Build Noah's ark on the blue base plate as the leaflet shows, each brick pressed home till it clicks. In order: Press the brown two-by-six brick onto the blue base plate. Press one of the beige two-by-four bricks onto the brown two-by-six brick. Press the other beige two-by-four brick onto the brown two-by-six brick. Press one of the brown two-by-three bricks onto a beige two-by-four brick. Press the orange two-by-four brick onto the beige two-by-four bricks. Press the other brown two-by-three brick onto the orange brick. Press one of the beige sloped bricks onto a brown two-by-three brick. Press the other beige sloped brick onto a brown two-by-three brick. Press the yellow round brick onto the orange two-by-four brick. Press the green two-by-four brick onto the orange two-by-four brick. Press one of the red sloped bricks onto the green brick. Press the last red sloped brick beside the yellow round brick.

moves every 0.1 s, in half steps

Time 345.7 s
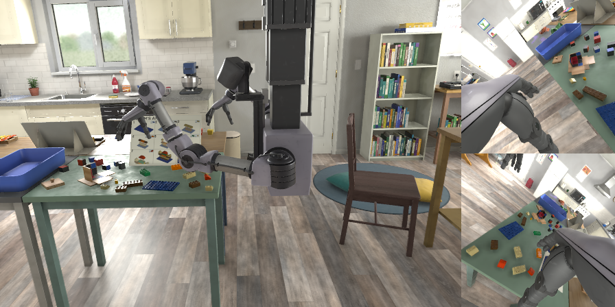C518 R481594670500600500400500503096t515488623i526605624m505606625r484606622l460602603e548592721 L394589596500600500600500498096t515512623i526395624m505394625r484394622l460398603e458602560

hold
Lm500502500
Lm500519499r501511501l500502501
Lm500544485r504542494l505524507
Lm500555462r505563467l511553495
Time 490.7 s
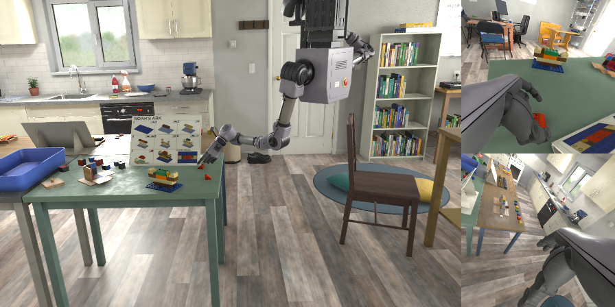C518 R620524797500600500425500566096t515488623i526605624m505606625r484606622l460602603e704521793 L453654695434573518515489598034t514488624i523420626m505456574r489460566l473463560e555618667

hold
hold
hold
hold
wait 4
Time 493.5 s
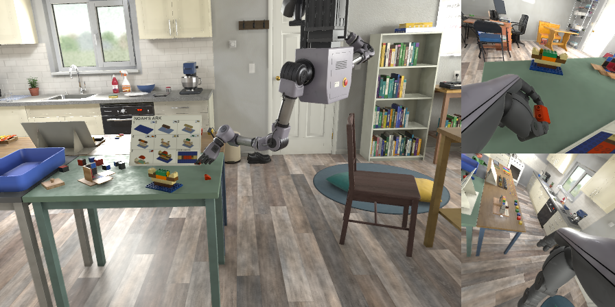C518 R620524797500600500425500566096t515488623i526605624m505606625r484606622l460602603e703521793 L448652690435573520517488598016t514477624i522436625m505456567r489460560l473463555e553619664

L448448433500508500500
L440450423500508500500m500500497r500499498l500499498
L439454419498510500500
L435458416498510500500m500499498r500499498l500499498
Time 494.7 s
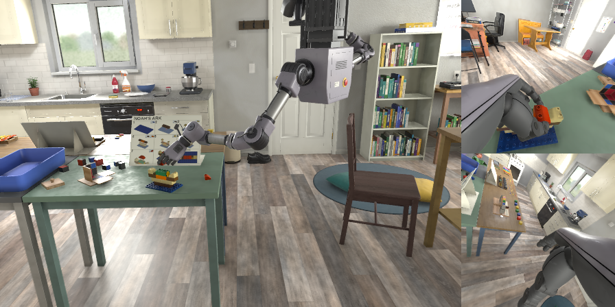C518 R620524797500600500425500566096t515488623i526605624m505606625r484606622l460602603e703521793 L409635640440573533536488592016t515477624i522436625m505455563r488457555l472460551e523600616

L477518468500504502500
L490518486
L497514495
L500508502
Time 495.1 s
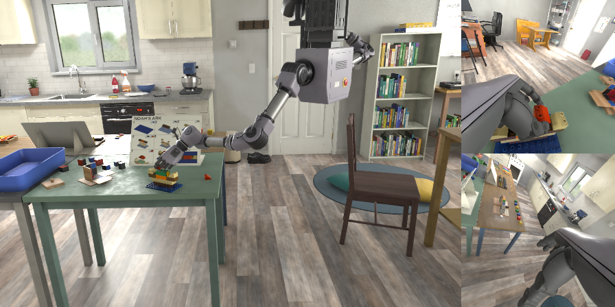C518 R620524797500600500425500566096t515488623i526605624m505606625r484606622l460602603e703521793 L407638637440573534538489592016t515477624i522436625m505455563r488457555l472460551e522599616

hold
hold
hold
L504502501500498498500
L506504503501496496500
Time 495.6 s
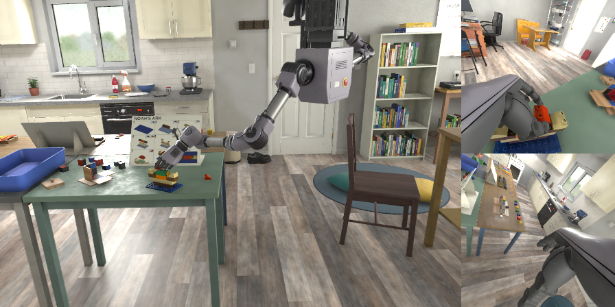C518 R620524797500600500425500566096t515488623i526605624m505606625r484606622l460602603e703521793 L407638637440573533537489592016t515477624i522436625m505455563r488457555l472460551e522600616

L504506503
L502506500
L500510498
L500512500
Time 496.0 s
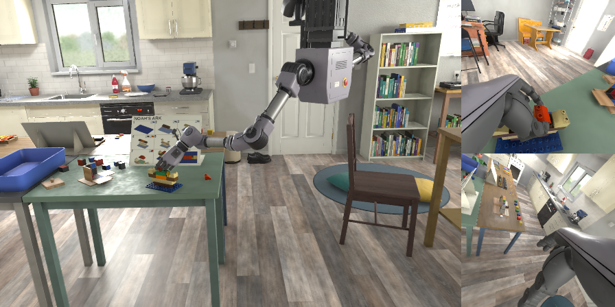C518 R620524797500600500425500566096t515488623i526605624m505606625r484606622l460602603e703521793 L408640637441574533536488593016t515477624i522436625m505455563r488457555l472460551e522600617

hold
hold
hold
L502508500500498500500t501481495i498517494m500500501r500500501l500500501
L504514503500496500500t502473492i498525490
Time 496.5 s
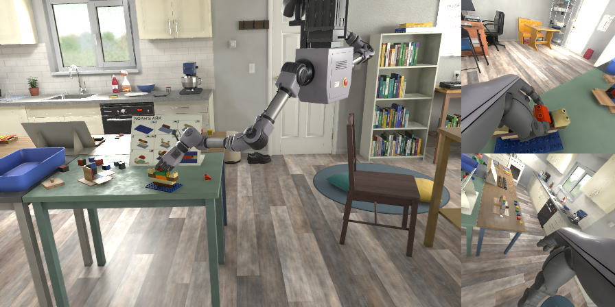C518 R620524797500600500425500566096t515488623i526605624m505606625r484606622l460602603e703521793 L407640637440574532536488593016t516477624i522436625m505455563r488457555l472460551e523601618

L506518503i498525489l500499500
L506522501500498498500t503473492i498526489
L508520501m500500499
L506514501
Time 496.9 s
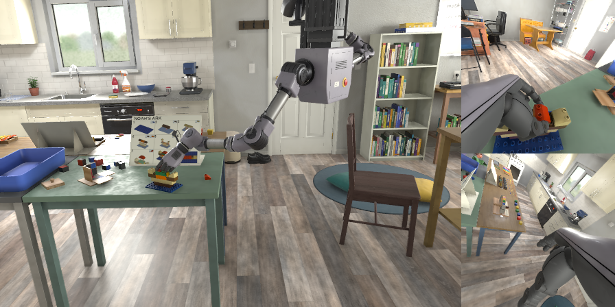C518 R620524797500600500425500566096t515488623i526605624m505606625r484606622l460602603e703521793 L408641637440573532534488593015t515476624i522436625m505455563r488457556l472460551e523601619

L504508501
L502502498
L502500498
hold
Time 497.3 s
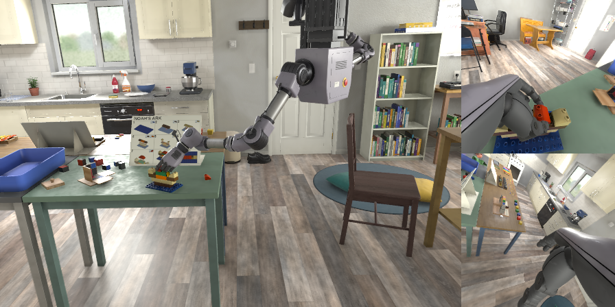C518 R620524797500600500425500566096t515488623i526605624m505606625r484606622l460602603e704521793 L408641637440574532534488593015t515476624i522436625m505455563r488457556l472459551e523601619

L500502500498500500500
L500502500
hold
Lt503479494i499520492
Lt501493499i500507498
L500500500t500501500i500499500
L500498500
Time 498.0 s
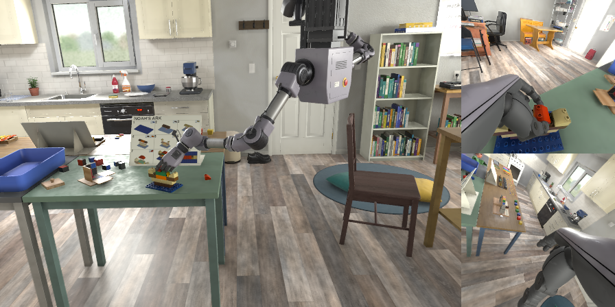C518 R620524797500600500425500566096t515488623i526605624m505606625r484606622l460602603e703521793 L408641637440574531534488593017t515477624i522435625m505455563r488457556l472460551e523601619

L500496500t500501500
L500490500i500499500
L502484500t500502500i500498500
L506476501500498500500t501506500i501492500m500501503r500501503l500501502
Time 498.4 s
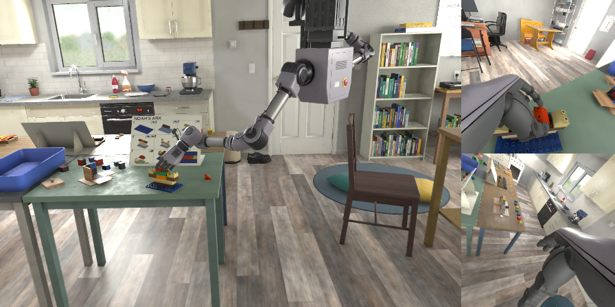C518 R620524797500600500425500566096t515488623i526605624m505606625r484606622l460602603e704521793 L408639637440574531534488593020t514479624i522433626m505455563r488457556l472460551e522601618

L515474505500494500500t500508500i501489500m500501507r500502506l501502505
L534474514500488500500t500509500i501489500m500502507r500503507l501503506
L555480521498482498500t500505500m500500506r500501505l500502505
L576492529498476498500t500502500m500500505r500501504l500501504
